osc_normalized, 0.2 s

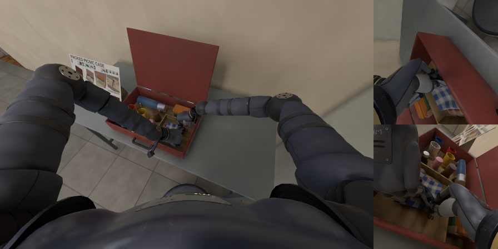R 514 2 60, -12 3 -99, 47 88 -3, 0, tips 17 44 124, 25 51 126, 6 46 124, -10 43 56, -22 42 51. L 452 53 59, 58 9 -81, 26 92 29, 0, tips 13 -42 124, 24 -47 125, 7 -53 127, -10 -43 56, -22 -42 51. Base. Head -3 58. Camera 119 -4 726, 53 -3 -85, -5 -100 0

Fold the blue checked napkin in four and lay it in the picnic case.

[-0.003, -0.006, -0.005, 0.000, 0.000, 0.000, 0.99, 0.000, 0.000, 0.000, 0.000, 0.000, 0.000, 0.000, 0.000, 0.000, 0.000, 0.000, 0.000, 0.000, 0.000, 0.000, -0.004, -0.007, -0.004, 0.009, -0.002, 0.002, 1.00, 0.000, 0.000, 0.000, 0.000, 0.000, 0.000, 0.000, 0.000, 0.000, 0.000, 0.000, 0.000, 0.000, 0.000, 0.000, 0.000, 0.000, 0.000, 0.000, 0.000]
